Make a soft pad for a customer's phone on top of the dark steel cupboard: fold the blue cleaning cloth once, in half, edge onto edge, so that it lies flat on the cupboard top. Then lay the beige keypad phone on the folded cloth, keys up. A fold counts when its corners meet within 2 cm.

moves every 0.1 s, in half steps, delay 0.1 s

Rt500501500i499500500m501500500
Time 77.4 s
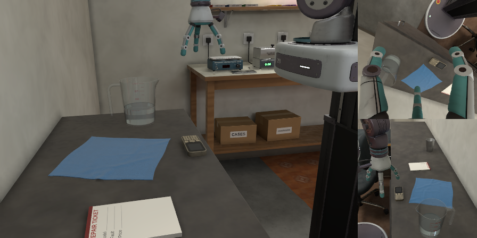C518 R518520486501600499516499401119t500431623i559534623m441534623e551425458

R497514487t500512500i490494500m510494500
R492536468
R488550453t500510499i491495499m509495499
R487554449t500507499i491495499m509495499
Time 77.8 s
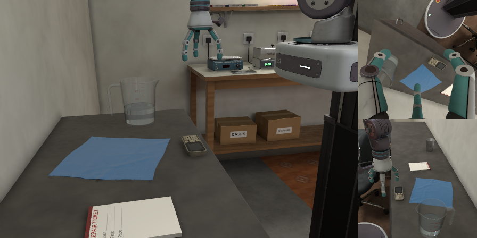C518 R517525481501600499516499401102t500442623i550529624m450529624e550426458

R490554449t500506500i491495500m509495500
R490554449t500505500i496497500m504497500
R490552449t500505500i496498500m504498500
R490554449t500501500i498499500m502499500
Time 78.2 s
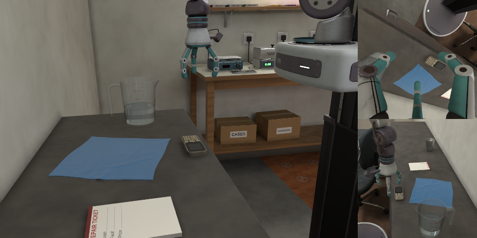C518 R515536471501600500516499401085t500450623i542524623m458524623e542430456

R490554449t500505501i485492499m515492499
R489554450t500503500i499499500m501499500
R489554450t500508500i492495500m508495500
R490554449t500501499i505503500m495503500
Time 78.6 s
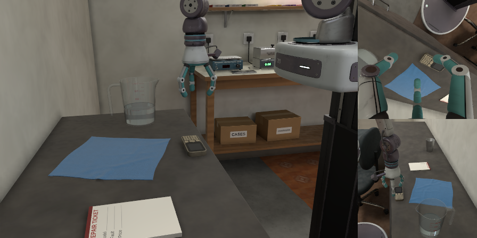C518 R513548460501600500516499401071t500454623i535520623m465520623e534436452

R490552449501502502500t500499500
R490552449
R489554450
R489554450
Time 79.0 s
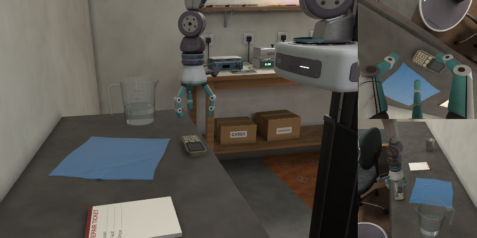C518 R510559449501600500515500401076t500454623i538522623m462522623e525445447

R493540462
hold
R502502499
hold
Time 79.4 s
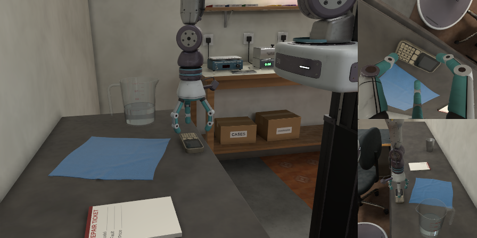C518 R509566443501600500515500401077t500454623i539522623m461522623e519452441

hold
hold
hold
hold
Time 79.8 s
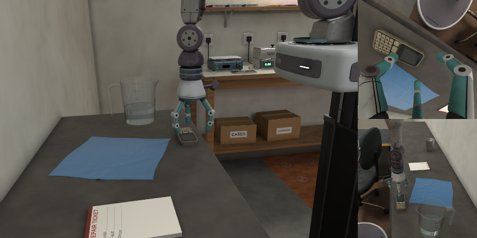C518 R509566443500600500515500401077t500454623i539522623m461522623e519452441

hold
R493504533t500502500i498499500m502499500
R486510565t500506500i493496500m507496500
R481514579500502500500t500501500i499500500m501500500
R483518572t500500499
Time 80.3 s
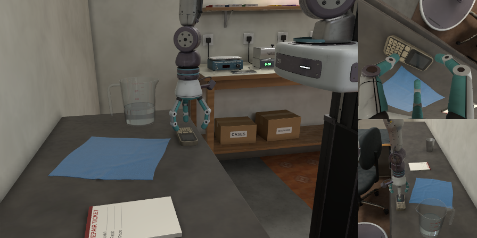C518 R507567451500600500515500401070t500457623i536521623m464521623e519453446

R487528551t500499500
R494538528
R499536511
R501530504
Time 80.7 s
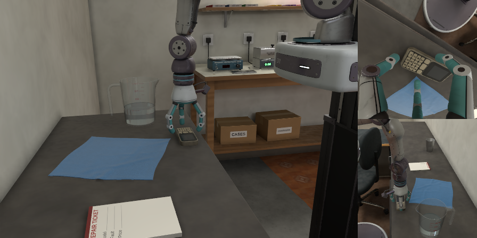C518 R505574460501600500514500401073t500457623i538522623m462522623e519460454

R501522502
R501516502
hold
R500510500t500512500i489494501m511494501
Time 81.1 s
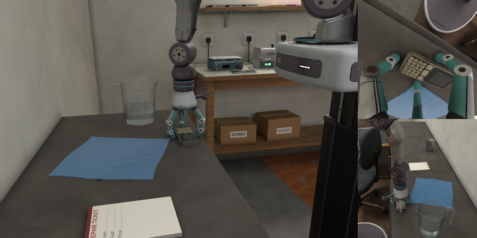C518 R504577461500600500514500401074t500457623i538522622m462522623e518464455

hold
Rt500512500
R501510502t500504500i489494500m510494500
Rt500497500i490494500m510494500
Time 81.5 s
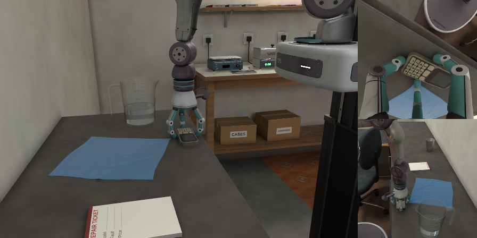C518 R505577460500600500514500401058t500469623i533519623m467519623e518464455

Ri490494500m511494500
Rt500507498i495497499m506497499
Rt500515497i489494497m512493497
Rt500519495i483490494m518490494
